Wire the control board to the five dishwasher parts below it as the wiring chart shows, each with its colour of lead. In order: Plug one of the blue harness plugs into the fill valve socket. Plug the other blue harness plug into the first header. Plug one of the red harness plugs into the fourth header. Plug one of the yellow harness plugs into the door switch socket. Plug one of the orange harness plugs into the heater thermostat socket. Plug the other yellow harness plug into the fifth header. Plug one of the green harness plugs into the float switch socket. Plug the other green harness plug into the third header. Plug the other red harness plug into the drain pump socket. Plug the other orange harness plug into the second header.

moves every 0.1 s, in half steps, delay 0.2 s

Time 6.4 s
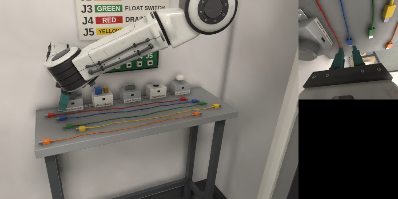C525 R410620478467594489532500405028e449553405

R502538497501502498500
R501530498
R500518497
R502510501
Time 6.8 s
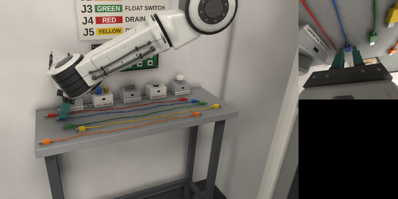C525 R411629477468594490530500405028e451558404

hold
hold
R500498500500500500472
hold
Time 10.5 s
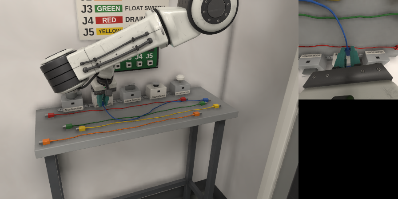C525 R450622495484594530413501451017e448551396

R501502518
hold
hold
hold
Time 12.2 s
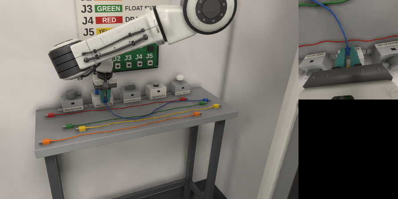C525 R451623504492598520407500462017e447548412

hold
R497502508
R499502502
R500500500
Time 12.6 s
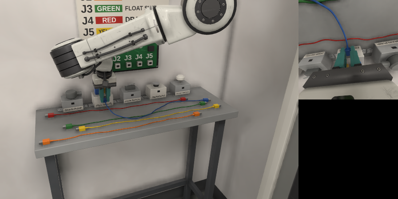C525 R450623505492598519407500462017e448548414

hold
R502500501
hold
R500500503
R497500510e498492509
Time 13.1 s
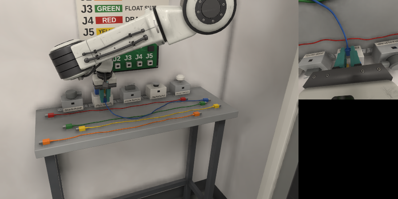C525 R450623505491597521407500462017e447549412

R494500518
hold
hold
R495502509
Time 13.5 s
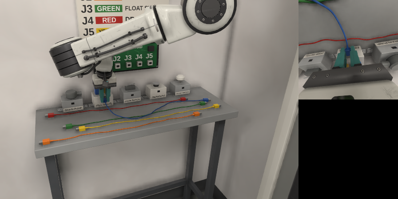C525 R450623505492598519407500462017e447547413

R498502503
R499500502
R500500503
hold
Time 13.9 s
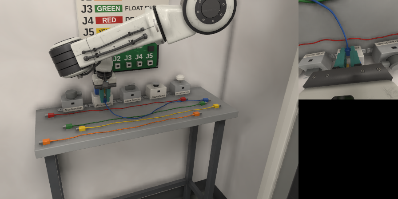C525 R450623505492598520407500462017e447547413

hold
R499500504502500501511
hold
hold
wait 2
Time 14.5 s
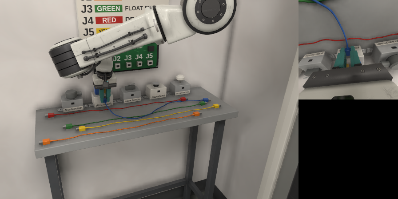C525 R450623505491597521407500462022e447547413

hold
R502494497
R505486494502502501500
R516474492502508501500
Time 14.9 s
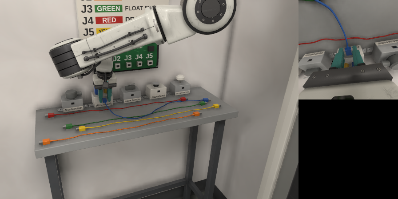C525 R450623505491597521407500462028e447548413

R537466491500516500500
R561466494500524500500
R575474498503530500500
R587484503503536500500e498492509
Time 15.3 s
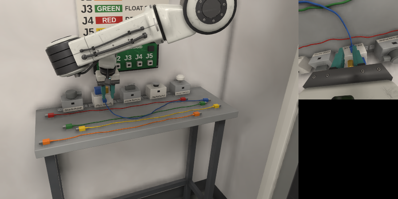C525 R456617504492597523405500470028e446546410

R590490505502538501500e499492520
R592492509503536500500e502494527
R591492511501536498500e505500532
R591494514501538498500e509504537
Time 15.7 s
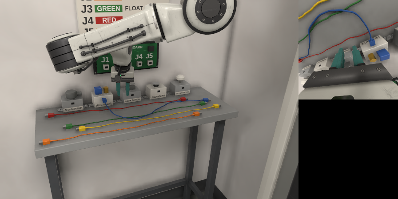C525 R474614504498597526400499496028e446544412

R592496516503538500500e512506543
R590498518503538500500e513504548
R589500519501536498500e516504554
R591500521501536498500e519504556
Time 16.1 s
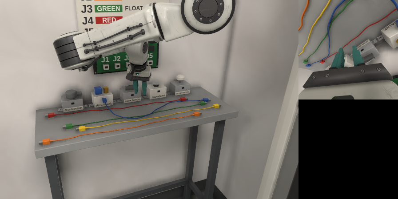C525 R494613507506596527403499524028e448544420

R591500521503538500500e524506557
R589502522503538500500e527506559
R588502524502536497500e531508560
R589502527502536497500e533504562
